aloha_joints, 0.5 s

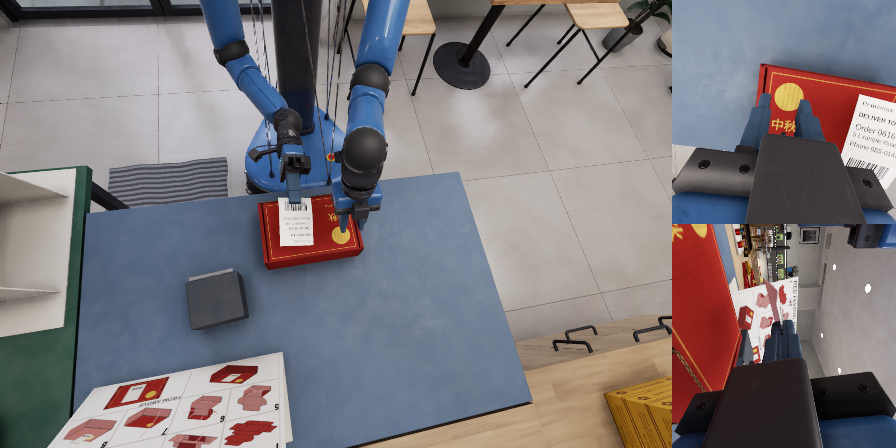R joints -24 -7 111 106 28 150, 587 -104 164, 99 -6 8, -7 16 98, 0. L joints -21 44 81 -6 -109 17, 668 15 172, 29 0 -96, -1 -100 0, 30. Torso joints 627. Base. Camera 871 -136 843, -29 16 -94, 18 98 11
[-0.363, 0.769, 1.408, -0.103, -1.902, 0.302, 0.32, -0.411, -0.118, 1.931, 1.858, 0.490, 2.617, 0.00, 0.627, 0.000, 0.000, 0.000]

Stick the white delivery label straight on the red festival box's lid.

[-0.363, 0.769, 1.408, -0.103, -1.902, 0.302, 0.32, -0.434, -0.129, 1.908, 1.971, 0.490, 2.692, 0.00, 0.627, 0.000, 0.000, 0.000]
